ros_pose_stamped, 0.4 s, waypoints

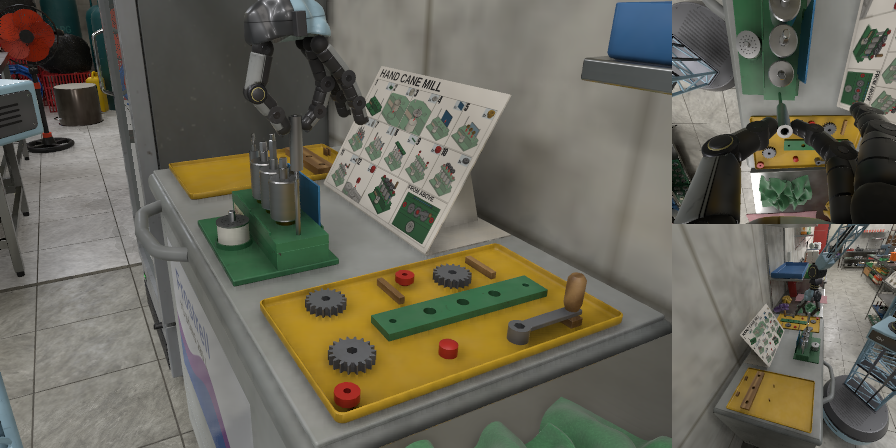R 268 -493 1110, 4 -5 -100, 65 -75 7, 14, tips 0 -20 176, 30 95 176, 0 18 178, -30 94 176. Base. Camera -493 -784 1286, 88 26 -39, 29 -96 0
pose: {position: {x: 0.2676, y: -0.4932, z: 1.1097}, orientation: {x: 0.936, y: 0.350, z: 0.009, w: 0.032}}
gripper: {position: 0.0143}
thumb: {thumb_x: 0.0000, thumb_y: -0.0198, thumb_z: 0.1761}
index: {index_x: 0.0303, index_y: 0.0946, index_z: 0.1762}
middle: {middle_x: 0.0000, middle_y: 0.0178, middle_z: 0.1779}
ring: {ring_x: -0.0303, ring_y: 0.0944, ring_z: 0.1762}
base: {forward: 0.0000, left: 0.0000, turn_left: 0.000}

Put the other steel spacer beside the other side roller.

pose: {position: {x: 0.2675, y: -0.4930, z: 1.0586}, orientation: {x: 0.936, y: 0.350, z: 0.009, w: 0.031}}
gripper: {position: 0.0000}
thumb: {thumb_x: 0.0000, thumb_y: -0.0082, thumb_z: 0.1721}
index: {index_x: 0.0303, index_y: 0.0944, index_z: 0.1762}
middle: {middle_x: 0.0000, middle_y: 0.0017, middle_z: 0.1708}
